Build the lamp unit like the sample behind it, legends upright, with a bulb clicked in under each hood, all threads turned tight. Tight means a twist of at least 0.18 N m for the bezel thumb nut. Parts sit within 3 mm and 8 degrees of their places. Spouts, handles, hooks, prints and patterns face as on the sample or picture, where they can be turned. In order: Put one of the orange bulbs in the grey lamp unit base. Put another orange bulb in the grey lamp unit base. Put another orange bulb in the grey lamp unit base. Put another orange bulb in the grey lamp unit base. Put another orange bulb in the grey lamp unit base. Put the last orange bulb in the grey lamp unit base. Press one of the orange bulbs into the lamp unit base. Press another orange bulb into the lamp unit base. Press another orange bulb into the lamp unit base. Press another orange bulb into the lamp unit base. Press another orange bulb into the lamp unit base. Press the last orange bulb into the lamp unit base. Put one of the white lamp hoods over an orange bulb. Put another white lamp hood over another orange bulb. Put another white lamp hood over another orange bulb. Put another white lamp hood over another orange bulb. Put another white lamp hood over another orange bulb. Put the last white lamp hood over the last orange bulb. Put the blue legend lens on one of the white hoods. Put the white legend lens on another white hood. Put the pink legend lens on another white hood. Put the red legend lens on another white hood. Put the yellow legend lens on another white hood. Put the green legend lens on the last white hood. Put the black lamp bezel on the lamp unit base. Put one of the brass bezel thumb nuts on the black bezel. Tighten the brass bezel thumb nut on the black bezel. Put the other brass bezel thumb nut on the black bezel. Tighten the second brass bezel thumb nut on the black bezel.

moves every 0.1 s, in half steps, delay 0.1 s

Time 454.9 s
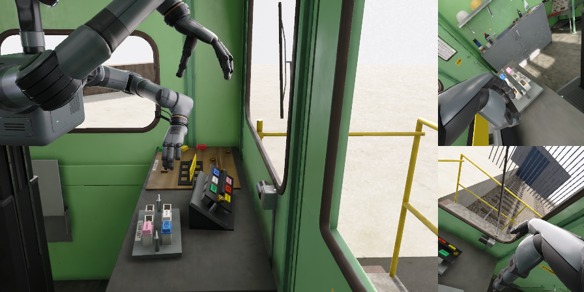C518 R493531487499600500600501496096t517487622i529606623m506607625r482607621e424527424 L460619566496600496493503600033t517478624i526429625m506428625r487459566e399555654

L512504601501432504500
L512510601501430504500
L512516599500430502500
L511518593500436502500
L512516587500440500500
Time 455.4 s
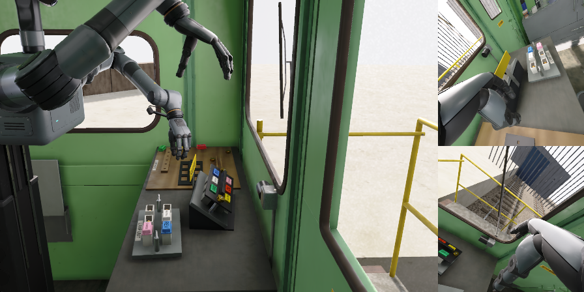C518 R493531487499600500600501496096t517487622i529606623m506607625r482607621e424527424 L463621592496600494435502576033t517478624i526429625m506428625r487459566e385529657

L509512571500452500500
L506510552500464500500
L507508543500470500500
L504506538498472500500
L506506538498472500500
